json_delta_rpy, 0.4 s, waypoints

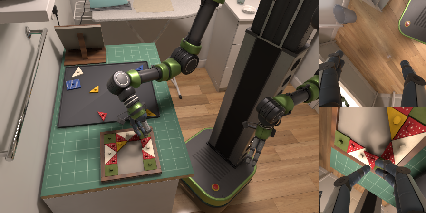R 534 -111 66, -6 28 -96, 6 -96 -28, 10, tips 0 -14 145, 12 13 146, -12 13 147. L 213 239 21, 36 24 -90, -89 -20 -41, 126, tips 0 75 145, 12 -74 147, -12 -74 147. Base. Camera 895 369 870, -47 -50 -73, -76 64 5

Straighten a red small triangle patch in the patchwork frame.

{"right": {"position": {"x": -0.8, "y": 5.9, "z": -19.0}, "rotation": {"roll": -1.1, "pitch": 0.8, "yaw": 0.0}, "thumb": {"thumb_x": 0.0, "thumb_y": 0.3, "thumb_z": 0.4}, "index": {"index_x": 0.0, "index_y": 0.4, "index_z": -0.2}, "middle": {"middle_x": 0.0, "middle_y": 0.1, "middle_z": 0.0}}, "left": {"position": {"x": -0.1, "y": -0.1, "z": 0.1}, "rotation": {"roll": 0.1, "pitch": 0.1, "yaw": 0.0}}, "base": {"forward": 0.2, "left": 0.0, "turn_left": 0.0}}
